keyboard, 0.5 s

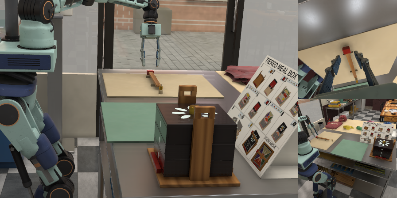R 33 501 2349, 5 94 -34, 99 0 14, 54. Base. Camera 578, 1 28 96, 100 -5 0

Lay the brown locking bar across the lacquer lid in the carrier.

> a1 f14 w1 B 0 1 0.0
